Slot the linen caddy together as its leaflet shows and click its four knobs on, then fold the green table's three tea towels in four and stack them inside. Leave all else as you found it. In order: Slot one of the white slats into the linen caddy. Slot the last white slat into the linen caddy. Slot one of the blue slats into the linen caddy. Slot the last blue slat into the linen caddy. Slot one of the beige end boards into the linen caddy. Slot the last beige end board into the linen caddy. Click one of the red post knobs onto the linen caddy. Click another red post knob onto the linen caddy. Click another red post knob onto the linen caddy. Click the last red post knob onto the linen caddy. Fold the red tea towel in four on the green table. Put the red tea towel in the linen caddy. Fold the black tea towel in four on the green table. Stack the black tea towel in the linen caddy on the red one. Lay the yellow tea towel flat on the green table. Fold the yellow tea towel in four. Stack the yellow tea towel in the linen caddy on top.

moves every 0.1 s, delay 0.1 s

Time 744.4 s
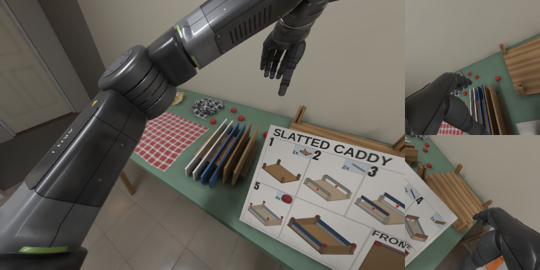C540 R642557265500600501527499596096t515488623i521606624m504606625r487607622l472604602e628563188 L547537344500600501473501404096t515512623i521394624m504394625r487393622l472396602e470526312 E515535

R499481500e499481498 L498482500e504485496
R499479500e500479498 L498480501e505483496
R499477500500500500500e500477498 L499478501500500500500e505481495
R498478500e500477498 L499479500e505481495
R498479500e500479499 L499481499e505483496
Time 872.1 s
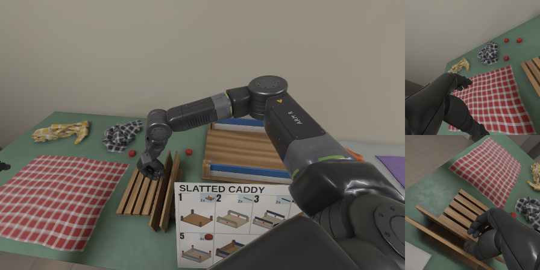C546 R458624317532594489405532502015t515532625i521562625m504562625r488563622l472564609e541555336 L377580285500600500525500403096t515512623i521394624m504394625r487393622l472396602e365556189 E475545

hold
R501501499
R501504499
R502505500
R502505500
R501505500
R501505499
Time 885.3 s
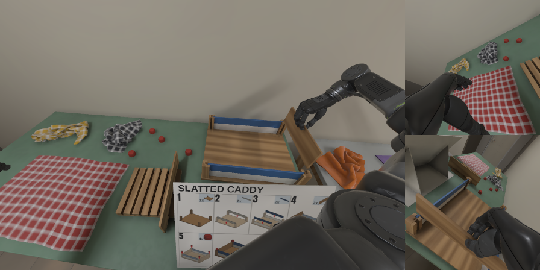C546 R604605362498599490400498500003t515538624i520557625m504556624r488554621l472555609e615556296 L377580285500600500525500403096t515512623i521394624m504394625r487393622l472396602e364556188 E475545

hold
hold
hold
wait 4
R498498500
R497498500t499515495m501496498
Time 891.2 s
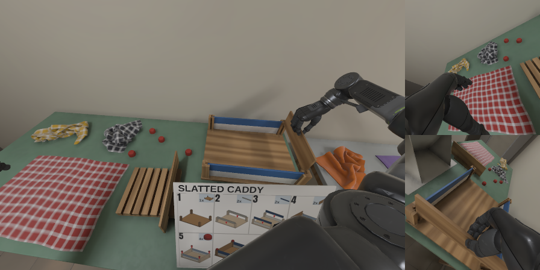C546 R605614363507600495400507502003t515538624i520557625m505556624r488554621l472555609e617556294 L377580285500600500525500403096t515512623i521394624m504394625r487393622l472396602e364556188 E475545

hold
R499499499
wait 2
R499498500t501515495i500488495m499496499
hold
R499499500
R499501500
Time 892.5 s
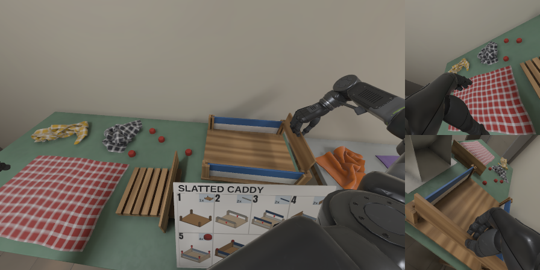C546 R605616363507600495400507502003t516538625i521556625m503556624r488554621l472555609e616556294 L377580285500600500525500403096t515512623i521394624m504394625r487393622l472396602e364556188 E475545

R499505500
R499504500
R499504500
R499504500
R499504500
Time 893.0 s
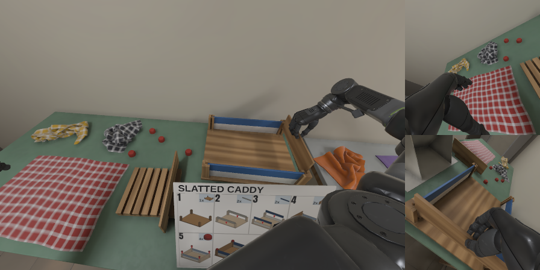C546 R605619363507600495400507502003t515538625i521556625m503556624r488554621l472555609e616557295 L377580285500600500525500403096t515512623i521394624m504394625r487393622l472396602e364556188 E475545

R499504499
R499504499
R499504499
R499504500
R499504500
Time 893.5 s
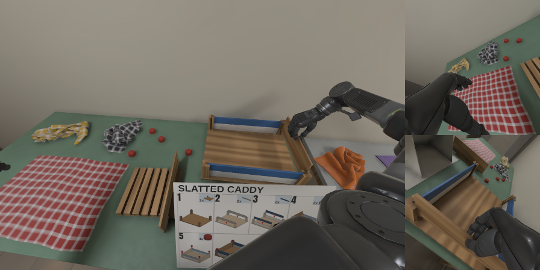C546 R605622363507600495400507502003t515538625i521556625m503556624r488554621l472555609e616557295 L377580285500600500525500403096t515512623i521394624m504394625r487393622l472396602e364556188 E475545

R499504500
R499504500
R500504499
R500504499
R499504499
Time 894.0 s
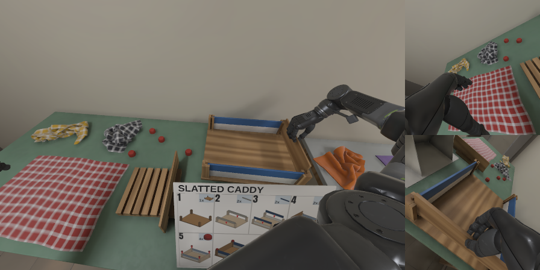C546 R605625363507600495400507502003t516538625i521556625m503556624r488554621l472555609e616558296 L377580285500600500525500403096t515512623i521394624m504394625r487393622l472396602e364556188 E475545

R499504500
R499504500
R499504500
R499504499
R499504499
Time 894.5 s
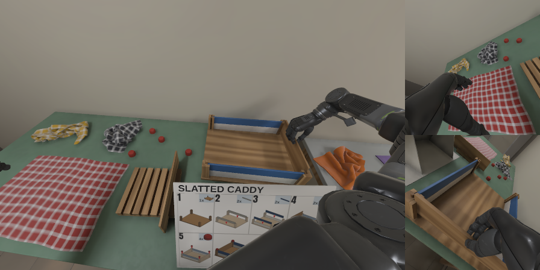C546 R605628363507600495400507502003t516538625i521556625m503556624r488554621l472555609e615558296 L377580285500600500525500403096t515512623i521394624m504394625r487393622l472396602e364556188 E475545

R499504500
R500504500
R500504500
R500505500
R500505500
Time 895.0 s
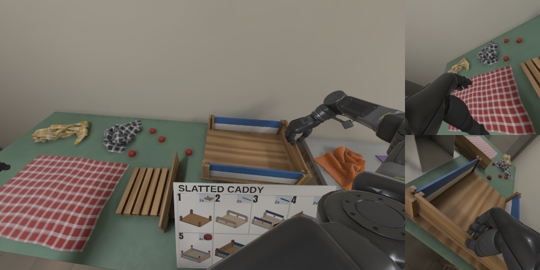C546 R605631363507600495400507502003t516538625i522557625m503556624r488554621l472555609e615559297 L377580285500600500525500403096t515512623i521394624m504394625r487393622l472396602e364556189 E475545

R500505499
R500504499
R500504500
R499499500
R500498500
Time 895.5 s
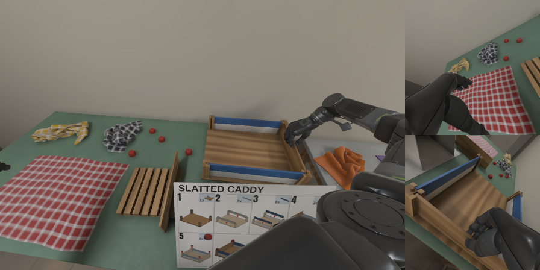C546 R606633363507600495400507502003t516538625i522556625m503555624r488554621l472555609e614560298 L377580285500600500525500403096t515512623i521394624m504394625r487393622l472396602e364556189 E475545

hold
Rt500516494m501496497
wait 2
Rt500513495i499490496m500496498
Rt500506498i499496498m500498499r500499500
Rt500499500i500501500m500500501r500501500
Rt500499500m500501500l500501500
Rt500498500i500501500m500502500r500502500l500503500
Rt500498500i500502500m500503500r500503500l500504500
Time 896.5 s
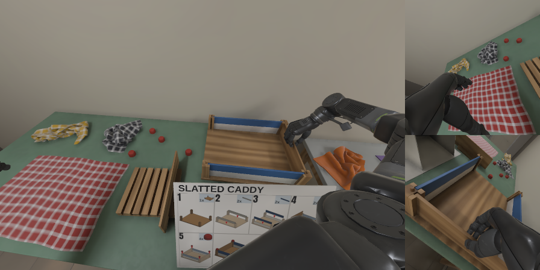C546 R606633363507600495400507502006t516537625i521558625m504557624r488555622l472555609e614560298 L377580285500600500525500403096t515512623i521394624m504394625r487393622l472396602e364556189 E475545

Rt500497500i500503500m500504500r500504500l500504500
Rm500502500
Rt500496500r500504500l500504500
Rt500498500r500503500l500505500
Rm500501501
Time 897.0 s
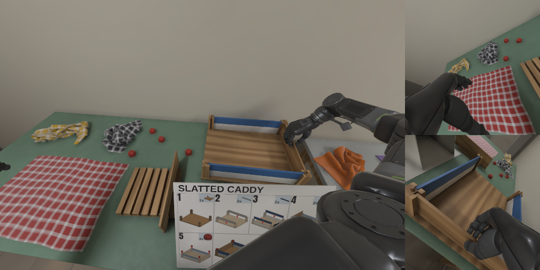C546 R606633363507600495400507502013t516533625i522562625m504560624r488560621l472560609e614560298 L377580285500600500525500403096t515512623i521394624m504394625r487393622l472396602e364556189 E475545

Rt499500500
Rr500501500
hold
hold
R499492500
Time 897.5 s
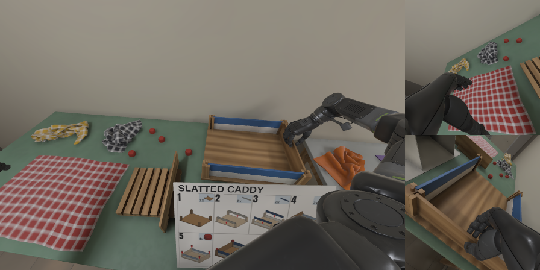C546 R606633363507600495400507502015t515532625i522562625m504561625r488562621l472564609e614560298 L377580285500600500525500403096t515512623i521394624m504394625r487393622l472396602e364556189 E475545

R498483500
R497474500499500500500
R492470499
R479471500498501501500
R466477500497501502500
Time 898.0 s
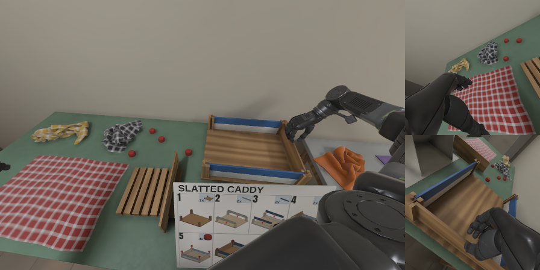C546 R604624363507600494400507502015t515532625i522562625m504561625r488563622l472564609e615558296 L377580285500600500525500403096t515512623i521394624m504394625r487393622l472396602e364556189 E475545

R458484500
R456488500498501501500
R455491500498501502500
R454494500497501502500
R454496499497501501500
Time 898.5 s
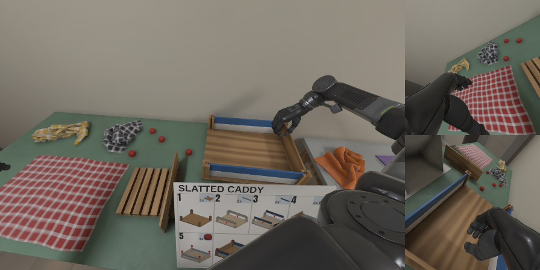C546 R584616363504599490400505503015t515532625i522562625m504561625r488563622l472564609e616557296 L377580285500600500525500403096t515512623i521394624m504394625r487393622l472396602e364556189 E475545

R455497499497501500500
R455497498497500500500
R455497498497500501500
R455497497498500501500
R455497497498500501500e488502516
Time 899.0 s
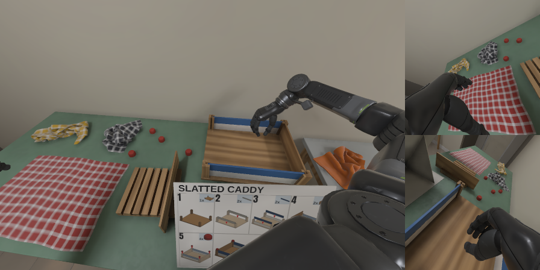C546 R560614362503599484400504504015t515532625i522562625m504561625r488563622l472564609e611559302 L377580285500600500525500403096t515512623i521394624m504394625r487393622l472396602e364556189 E475545

R456498497497500500500
R455498497497501500500
R455498496497501500500
R455498495
R455498494498500501500
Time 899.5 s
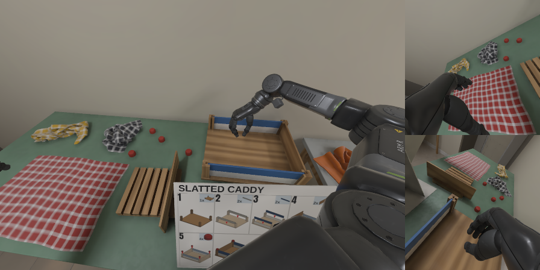C546 R536613361503598479400504504015t515532625i522562625m504561625r488563622l472564609e604562311 L377580285500600500525500403096t515512623i521394624m504394625r487393622l472396602e364556188 E475545

R456498493497500501500
R456499492497500500500
R456499491497501500500e477502517
R457499490497501501500e477501516
R458499488497500501500e476503515
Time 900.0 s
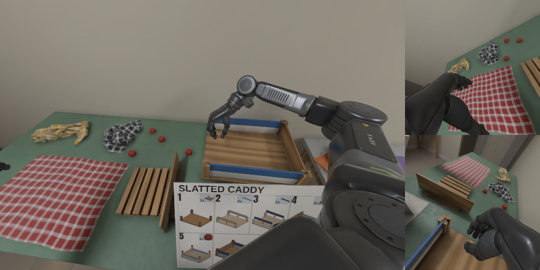C546 R512613357503596474400504504015t515532625i522562625m504561625r488563622l472564609e593564320 L377580285500600500525500403096t515512623i521394624m504394625r487393622l472396602e364556188 E475545

R458500484497500500500e477504513
R460499482498500500500e477504512
R461500479498500501500e479504510
R462500477497500501500e480502509
R464501474
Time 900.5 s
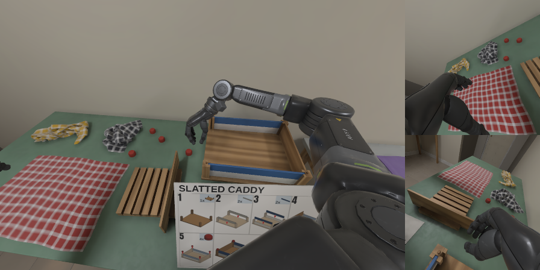C546 R490613349502595469400504504015t515532625i522562625m504561625r488563622l472564609e581566327 L377580285500600500525500403096t515512623i521394624m504394625r487393622l472396602e364556188 E475545

R465501472498500500500
R468501470497501501500
R471502467497501501500
R477505464497500500500
R483508463e491504502
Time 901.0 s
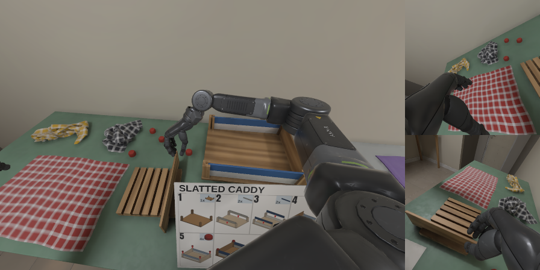C546 R472614334502593464400504505015t515532625i522562625m504561625r488563622l472564609e570568331 L377580285500600500525500403096t515512623i521394624m504394625r487393622l472396602e364556188 E475545

R489515467499500501500e494504501
R494521472
R498520479
R499514486
R500507493
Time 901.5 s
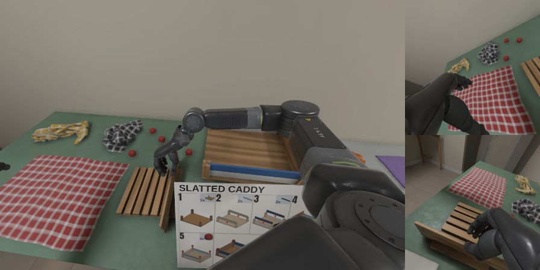C546 R466622318502593462400504504015t515532625i522562625m504561625r488563622l472564609e567571332 L377580285500600500525500403096t515512623i521394624m504394625r487393622l472396602e364556189 E475545

hold
R502500500
hold
hold
hold
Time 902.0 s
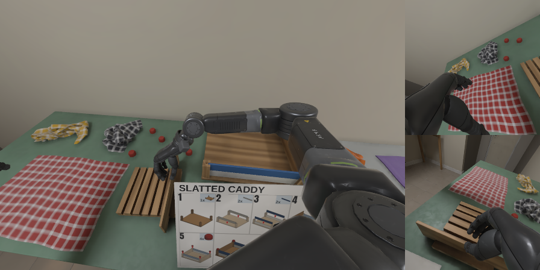C546 R466625317501593462400503505015t515532625i522562625m504561625r488563622l472564609e567572332 L377580285500600500525500403096t515512623i521394624m504394625r487393622l472396602e364556189 E475545

R502499500
R503499500
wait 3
R502500499
R502503499
R501505500
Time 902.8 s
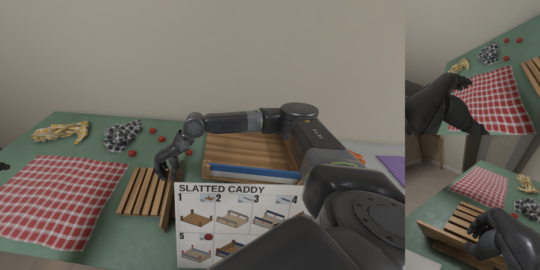C546 R466625317501593462400503505015t515532625i522562625m504561625r488563622l472564609e567572331 L377580285500600500525500403096t515512623i521394624m504394625r487393622l472396602e364556189 E475545

R501505500
R501505500
R501505499
R501505499
R502505500
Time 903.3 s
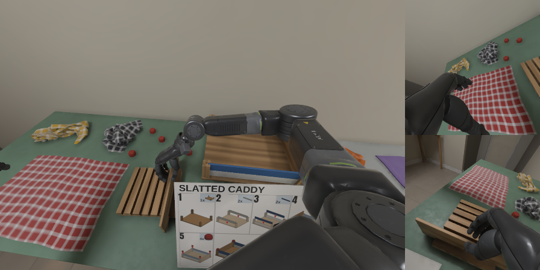C546 R466628317502593462400504505015t515532625i522562625m504561625r488563622l472564609e567574331 L377580285500600500525500403096t515512623i521394624m504394625r487393622l472396602e364556189 E475545

R502505500
R502505500
R501505500
R501505500
R501505499
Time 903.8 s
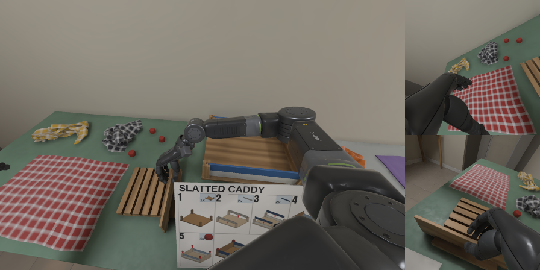C546 R466630317502593462400503505015t515532625i522562625m504561625r488563622l472564609e567575331 L377580285500600500525500403096t515512623i521394624m504394625r487393622l472396602e364556189 E475545

R501505499
R501505499
R501505500
R501504500
hold
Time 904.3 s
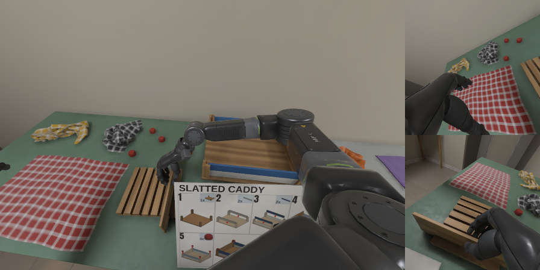C546 R466634317502593462400504505015t515532625i522562625m504561625r488563622l472564609e567577330 L377580285500600500525500403096t515512623i521394624m504394625r487393622l472396602e364556189 E475545

hold
hold
Rt500506499i499497500m500496500r500496500l501495500
Ri499496500m500495500r500495500l501494500
Rt500506500m500495500r500495500l500494500
Ri500496500m500495500r500495500l500494500
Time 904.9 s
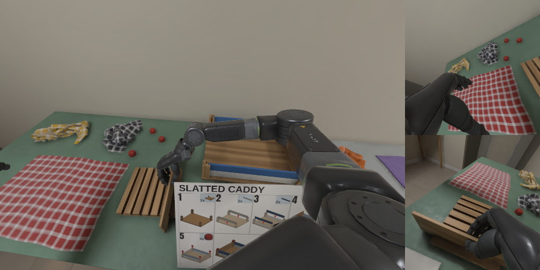C546 R466635317502593462400504505008t515536624i521560625m504558625r488560622l473560609e566577330 L377580285500600500525500403096t515512623i521394624m504394625r487393622l472396602e364556189 E475545

Rt500498500i500496500m501500500r500495500l500495500
Ri500496500r500497500l500496500
R502500499i500495500m500501499r500501500
Ri500495500
Rt501507498i500499499m500498499r500499499
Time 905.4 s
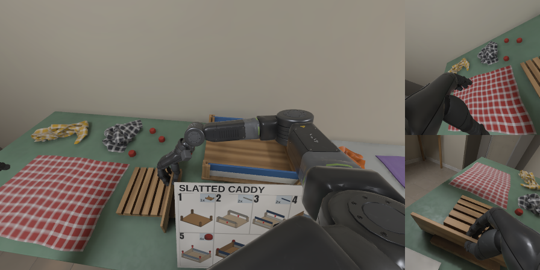C546 R466635317501593462400503505007t515533625i521554626m504557625r487556622l472554610e567577330 L377580285500600500525500403096t515512623i521394624m504394625r487393622l472396602e364556189 E475545

Rt501513496i500496497m500497499
Rt502519494i500493496m500495498l501498499
R501499500i499491496r500498499
hold
hold
